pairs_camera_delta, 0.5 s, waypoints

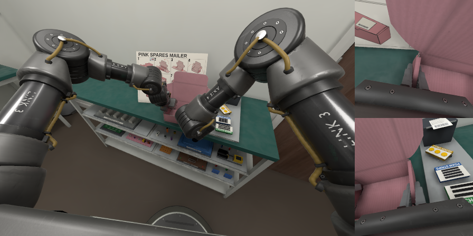R 133 -1 620, 24 -15 96, 96 20 -20, 8. L -44 -64 704, 17 17 97, 96 20 -20, 9. Base. Head 6 46. Camera 486, 0 -70 -71

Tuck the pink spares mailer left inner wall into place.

R: position x=+0 y=-1 z=+1 rotation rx=+0.3 ry=-0.1 rz=-0.5 grip=-8 | L: position x=-1 y=+1 z=+1 rotation rx=+0.4 ry=-0.5 rz=-0.1 grip=+14 | base forward=+0 left=+0 turn_left=+0.0
